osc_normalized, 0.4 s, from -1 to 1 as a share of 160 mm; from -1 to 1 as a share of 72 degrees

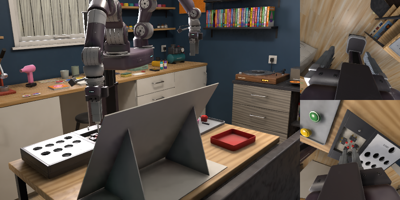R 192 -648 933, 0 0 -100, 27 -96 1, 17. L 379 189 1087, 0 0 -100, 0 -100 0, 94. Base. Camera 736 -1547 1263, -34 91 -25, 94 34 -3

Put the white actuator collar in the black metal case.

[-0.002, 0.004, -0.032, 0.000, 0.000, 0.000, 1.00, 0.000, 0.000, 0.000, 0.000, 0.000, 0.000, -1.00, 0.000, 0.000, 0.000]
